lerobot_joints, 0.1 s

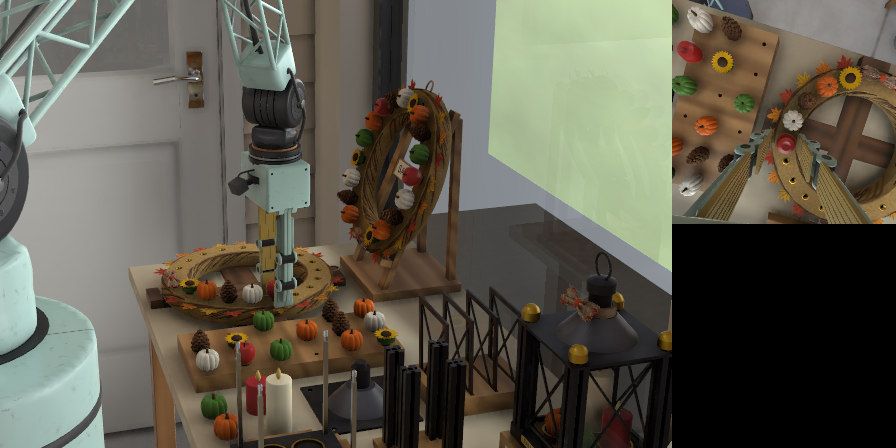R joints 40 58 97 0 24 41, 652 -518 64, 0 0 -100, 99 15 0, 49. Torso joints 283. Base. Camera -1123 -54 858, 89 -29 -35, -31 -95 1
{"j1.pos": 39.8, "j2.pos": 58.4, "j3.pos": 97.4, "j4.pos": 0.2, "j5.pos": 24.4, "j6.pos": 41.5, "grip.pos": 28, "t1.pos": 282.6, "forward.pos": 0.0, "left.pos": 0.0, "turn_left.pos": 0.0}

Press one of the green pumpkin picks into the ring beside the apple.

{"j1.pos": 39.8, "j2.pos": 58.0, "j3.pos": 97.6, "j4.pos": 0.1, "j5.pos": 24.6, "j6.pos": 41.5, "grip.pos": 28, "t1.pos": 282.6, "forward.pos": -0.1, "left.pos": 0.0, "turn_left.pos": 0.0}
